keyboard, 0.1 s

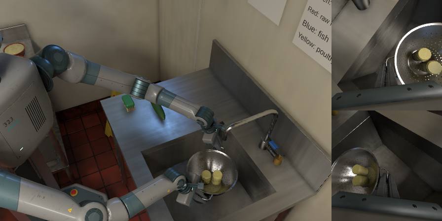R 170 1233 586, 52 85 8, -37 31 -88, 6. L 276 1230 857, 39 92 -3, -36 13 -92, 6. Camera 2058, 0 74 67, 100 0 0

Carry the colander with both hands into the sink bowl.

R> f9 s1 x6 L> d3 f9 s3 x6
